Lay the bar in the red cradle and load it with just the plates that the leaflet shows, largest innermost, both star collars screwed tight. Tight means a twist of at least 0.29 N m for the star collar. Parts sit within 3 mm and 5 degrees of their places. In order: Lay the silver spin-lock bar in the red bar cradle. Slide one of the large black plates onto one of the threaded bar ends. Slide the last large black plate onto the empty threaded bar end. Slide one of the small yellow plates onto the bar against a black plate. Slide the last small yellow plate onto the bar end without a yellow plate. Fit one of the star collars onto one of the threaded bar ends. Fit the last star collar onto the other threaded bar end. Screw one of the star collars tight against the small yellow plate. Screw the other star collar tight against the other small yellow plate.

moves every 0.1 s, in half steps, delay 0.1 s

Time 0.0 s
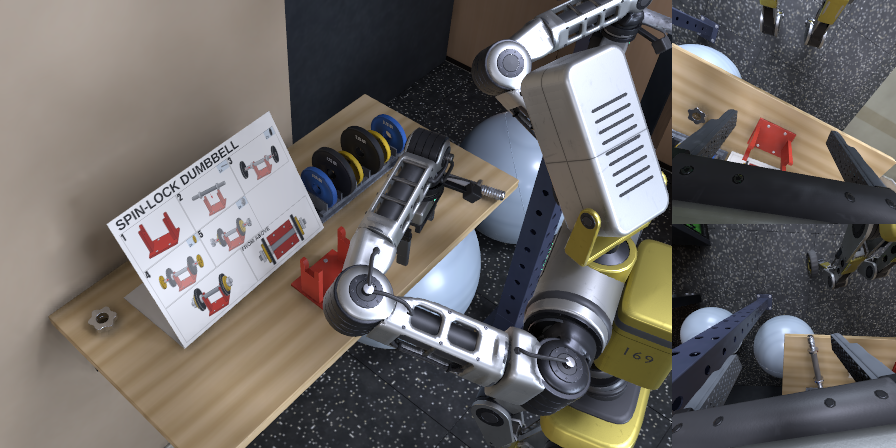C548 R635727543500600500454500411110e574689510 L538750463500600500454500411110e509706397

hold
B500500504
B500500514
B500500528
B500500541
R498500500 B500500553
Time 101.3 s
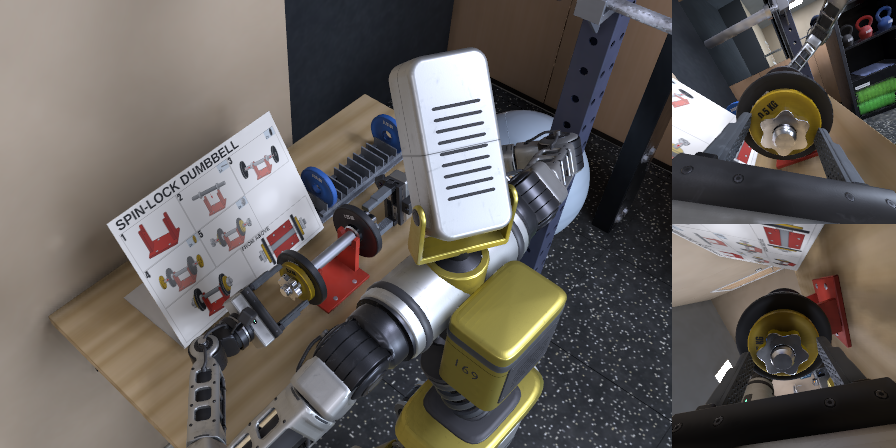C548 R518785503432500426510599491078e620757527 L480784464568499574559560446078e456772353

R509500507 L493500491
R520500522 L480500478e495480484
R538490545500500500500 L460490458
R558476565 L442474437
R560466565 L442466435
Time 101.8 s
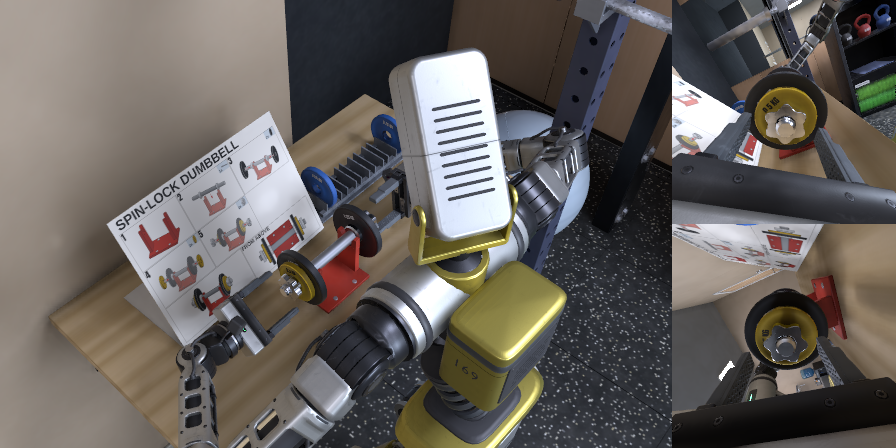C548 R524783510432499427511599489078e622754527 L474783457568500574558562447078e455768350

R545466546 L457468454
R525476526 L475476474
hold
L498498498
L500500500
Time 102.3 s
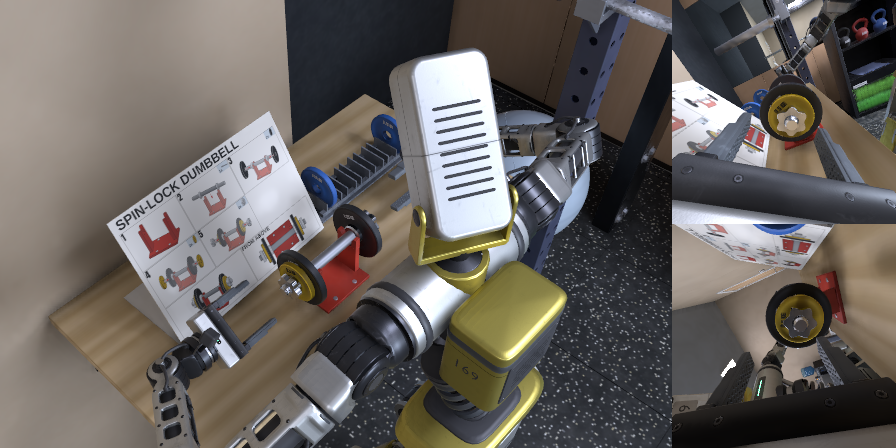C548 R532777519432500427511599489078e627747527 L466777448568500574558562447078e454757343

hold
hold
hold
hold
hold
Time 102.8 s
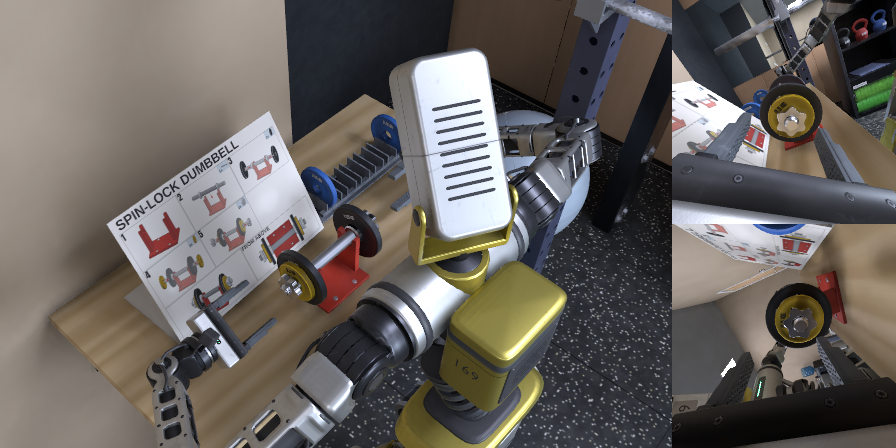C548 R532777519432499427511599489078e626747527 L466777448568499574558562447078e454757343

hold
hold
hold
hold
hold
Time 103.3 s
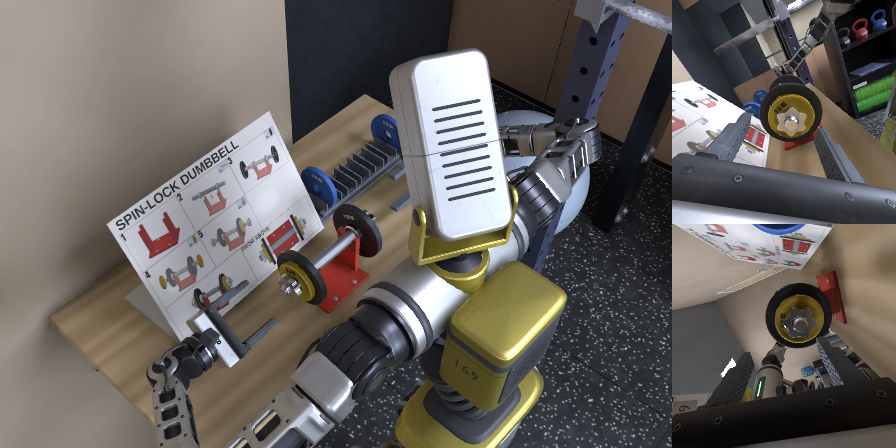C548 R532777519432499427511599489078e626747527 L466777448568499574558562447078e454757343

done
